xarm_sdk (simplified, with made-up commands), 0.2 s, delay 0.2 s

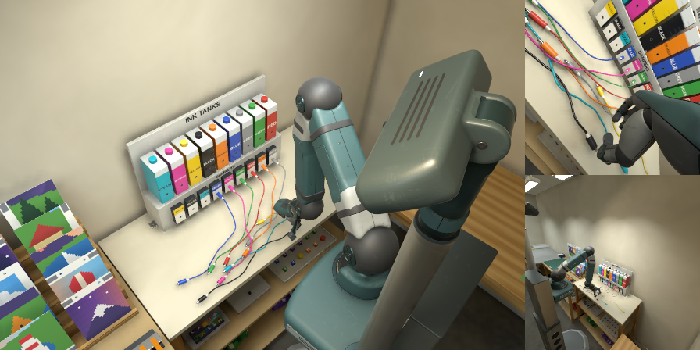R 397 -154 52, -5 -29 -96, 100 -3 -5, 14, tips 18 27 107, 17 67 107, 7 43 74. Base. Camera -111 531 1197, 46 -50 -74, -73 -68 1
arm.set_servo_cartesian([397.2, -153.7, 51.9, -177.2, 16.9, 89.0])
arm.set_gripper_position(122)
arm.move_thumb(17.6, 26.5, 106.5)
arm.move_index(17.5, 67.3, 107.4)
arm.move_middle(6.5, 43.3, 74.2)
base.move(0.0, 0.0, 0.0)

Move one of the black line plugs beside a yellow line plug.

arm.set_servo_cartesian([381.4, -161.8, 27.7, -179.7, 15.3, 82.4])
arm.set_gripper_position(123)
arm.move_thumb(16.9, 25.8, 106.8)
arm.move_index(17.4, 67.5, 107.3)
arm.move_middle(6.1, 44.0, 73.5)
